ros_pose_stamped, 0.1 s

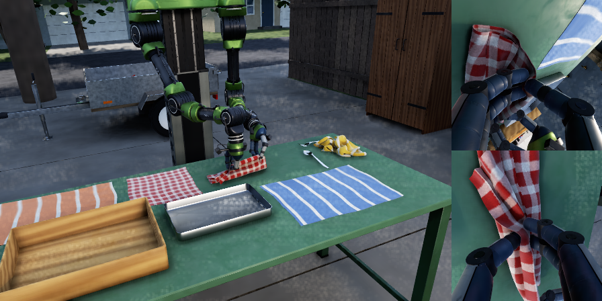R 575 -20 53, -47 0 -88, -88 -1 47, 0, tips 0 -6 147, 12 4 148, -12 5 147. L 571 119 68, 69 -27 -67, 72 33 61, 0, tips 0 6 142, 12 -6 144, -12 -6 144. Base. Camera 1787 -504 673, -86 33 -39, 38 93 -5
right_pose: {position: {x: 0.5751, y: -0.0202, z: 0.0532}, orientation: {x: 0.689, y: -0.683, z: -0.171, w: 0.172}}
right_gripper: {position: 0.0000}
right_thumb: {thumb_x: 0.0000, thumb_y: -0.0056, thumb_z: 0.1466}
right_index: {index_x: 0.0115, index_y: 0.0044, index_z: 0.1482}
right_middle: {middle_x: -0.0115, middle_y: 0.0047, middle_z: 0.1469}
left_pose: {position: {x: 0.5709, y: 0.1188, z: 0.0680}, orientation: {x: 0.567, y: 0.717, z: 0.118, w: 0.389}}
left_gripper: {position: 0.0000}
left_thumb: {thumb_x: 0.0000, thumb_y: 0.0056, thumb_z: 0.1419}
left_index: {index_x: 0.0115, index_y: -0.0061, index_z: 0.1443}
left_middle: {middle_x: -0.0115, middle_y: -0.0060, middle_z: 0.1441}
base: {forward: 0.0000, left: 0.0000, turn_left: 0.000}

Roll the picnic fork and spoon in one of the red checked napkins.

right_pose: {position: {x: 0.5750, y: -0.0201, z: 0.0537}, orientation: {x: 0.689, y: -0.684, z: -0.167, w: 0.170}}
right_thumb: {thumb_x: 0.0000, thumb_y: 0.0124, thumb_z: 0.1376}
right_index: {index_x: 0.0115, index_y: -0.0103, index_z: 0.1406}
right_middle: {middle_x: -0.0115, middle_y: -0.0069, middle_z: 0.1412}
left_pose: {position: {x: 0.5709, y: 0.1191, z: 0.0681}, orientation: {x: 0.567, y: 0.717, z: 0.119, w: 0.389}}
left_thumb: {thumb_x: 0.0000, thumb_y: -0.0003, thumb_z: 0.1390}
left_index: {index_x: 0.0115, index_y: -0.0009, index_z: 0.1421}
left_middle: {middle_x: -0.0115, middle_y: -0.0008, middle_z: 0.1419}
